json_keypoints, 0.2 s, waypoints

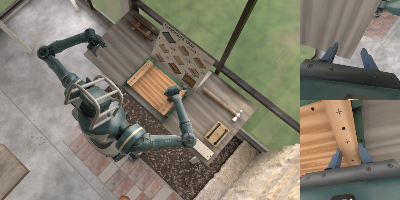R 427 -186 68, -1 -1 -100, 1 -100 1, 44. L 330 400 171, 0 0 -100, -99 -16 0, 64. Base. Camera 48 -475 1744, 16 23 -96, 69 -73 -6
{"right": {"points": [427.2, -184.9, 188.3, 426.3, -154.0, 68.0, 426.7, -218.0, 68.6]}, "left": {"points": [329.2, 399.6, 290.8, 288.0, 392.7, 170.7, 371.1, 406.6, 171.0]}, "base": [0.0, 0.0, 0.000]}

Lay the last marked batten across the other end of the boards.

{"right": {"points": [428.3, -186.2, 173.5, 427.6, -159.3, 53.5, 427.9, -213.3, 53.5]}, "left": {"points": [329.3, 399.5, 290.8, 288.1, 392.7, 170.7, 371.1, 406.5, 171.0]}, "base": [0.1, 0.0, 0.000]}
